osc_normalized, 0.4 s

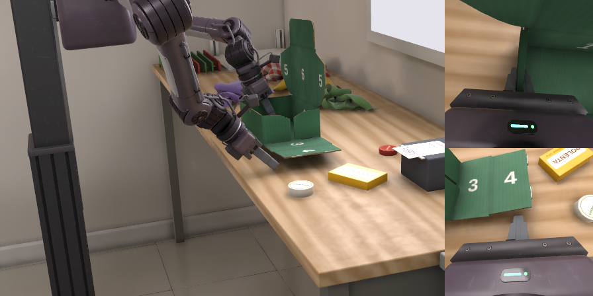R 397 -301 22, 70 -2 -71, -3 -100 0, 0. L 515 71 27, 39 -10 -92, -3 -100 10, 9. Base. Camera -52 -1795 585, 20 93 -31, 97 -24 -7

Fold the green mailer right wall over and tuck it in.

[0.136, 0.008, -0.016, 0.000, 0.000, 0.000, 1.00, 0.002, -0.003, -0.006, 0.080, 0.002, 0.002, 0.92, 0.000, 0.000, 0.000]
